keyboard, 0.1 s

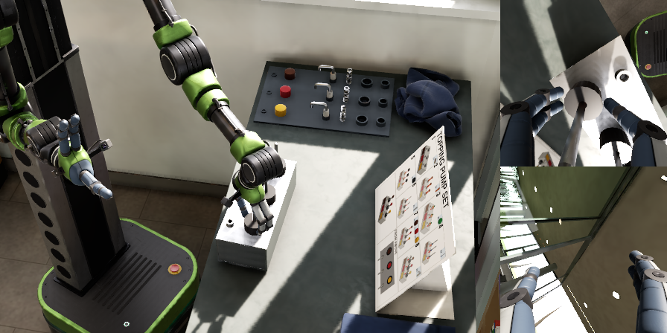R -325 923 936, 44 -69 -57, -42 -72 56, 126, tips 0 -75 146, 12 74 147, -12 74 147. L -32 1413 1195, 8 99 -10, -60 13 79, 58, tips 0 39 146, 12 -37 146, -12 -37 147. Base. Camera 1551, -2 71 70, 100 3 0

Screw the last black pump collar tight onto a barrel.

L> q12 x1
